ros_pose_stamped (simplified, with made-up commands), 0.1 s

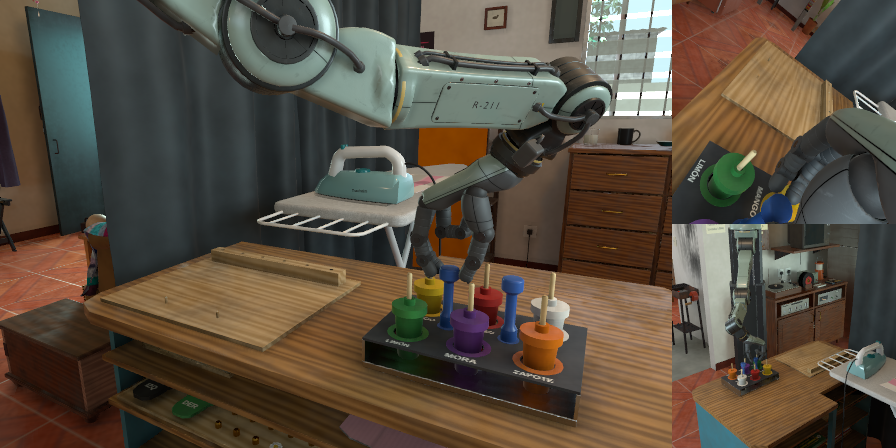R 665 4 135, 1 2 -100, -44 90 2, 28, tips 20 32 149, 31 80 150, 8 80 150, -14 48 80. Base. Camera 251 -484 349, 42 87 -23, 90 -44 -1
pose: {position: {x: 0.6648, y: 0.0039, z: 0.1354}, orientation: {x: -0.224, y: 0.975, z: 0.011, w: 0.005}}
gripper: {position: 0.0283}
thumb: {thumb_x: 0.0198, thumb_y: 0.0323, thumb_z: 0.1486}
index: {index_x: 0.0307, index_y: 0.0798, index_z: 0.1501}
middle: {middle_x: 0.0081, middle_y: 0.0797, middle_z: 0.1499}
ring: {ring_x: -0.0136, ring_y: 0.0482, ring_z: 0.0798}
base: {forward: 0.0000, left: 0.0000, turn_left: 0.000}

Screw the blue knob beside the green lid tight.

pose: {position: {x: 0.6650, y: 0.0037, z: 0.1350}, orientation: {x: -0.224, y: 0.975, z: 0.011, w: 0.006}}
gripper: {position: 0.0269}
thumb: {thumb_x: 0.0198, thumb_y: 0.0339, thumb_z: 0.1486}
index: {index_x: 0.0307, index_y: 0.0777, index_z: 0.1500}
middle: {middle_x: 0.0081, middle_y: 0.0781, middle_z: 0.1499}
ring: {ring_x: -0.0136, ring_y: 0.0482, ring_z: 0.0799}
